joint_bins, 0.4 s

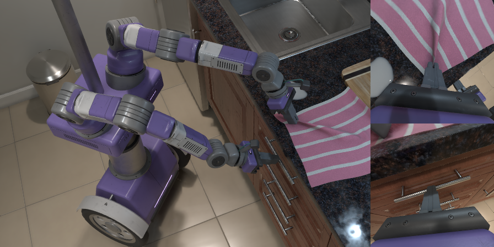R joints 1 57 2 89 128 21 12, 673 -32 814, 71 50 -50, 58 -81 0, 0. L joints -36 73 -69 47 47 59 171, 697 61 928, 43 -2 -90, -3 -100 1, 2. Torso joints 125. Camera 893 -851 2148, -33 51 -79, 90 42 -11

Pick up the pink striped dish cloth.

128 128 128 128 128 128 128 0 128 128 128 127 128 129 129 13 128
